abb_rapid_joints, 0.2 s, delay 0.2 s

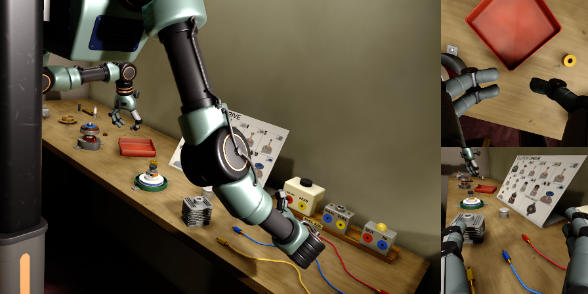R joints -4 32 51 -49 84 135, 406 -322 138, 49 87 -7, 87 -48 14, 126, tips 0 -75 146, 12 74 147, -12 74 147. L joints 0 19 98 15 -86 108, 467 349 118, 21 6 -98, 27 -96 -1, 36, tips 0 27 130, 12 -26 130, -12 -26 131. Torso joints 945. Base. Camera -410 -789 599, 75 57 -33, 65 -75 17
T_ROB_R: MoveAbsJ [-4.2,31.9,50.6,-49.5,83.7,135.4], vmax, fine, tool0;
T_ROB_R: g_MoveTo 126.1;
T_ROB_R: Set_thumb [0.0,-74.9,145.6];
T_ROB_R: Set_index [11.5,73.7,146.7];
T_ROB_R: Set_middle [-11.5,73.7,146.7];
T_ROB_L: MoveAbsJ [0.2,18.6,98.4,14.7,-86.5,108.2], vmax, fine, tool0;
T_ROB_L: g_MoveTo 35.7;
T_ROB_L: Set_thumb [0.0,27.0,129.6];
T_ROB_L: Set_index [11.5,-25.9,130.3];
T_ROB_L: Set_middle [-11.5,-25.6,130.6];
Set_torso [945.0];
Set_base [0.0,0.0,0.0];

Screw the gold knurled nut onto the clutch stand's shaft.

T_ROB_R: MoveAbsJ [-4.3,31.9,50.6,-49.5,83.7,135.4], vmax, fine, tool0;
T_ROB_R: Set_index [11.5,73.6,146.8];
T_ROB_R: Set_middle [-11.5,73.6,146.8];
T_ROB_L: MoveAbsJ [9.7,3.9,86.3,2.8,-87.8,113.2], vmax, fine, tool0;
T_ROB_L: g_MoveTo 35.4;
T_ROB_L: Set_thumb [0.0,26.9,129.6];
T_ROB_L: Set_index [11.5,-25.3,130.1];
T_ROB_L: Set_middle [-11.5,-25.4,130.4];
Set_base [0.0,0.1,0.0];
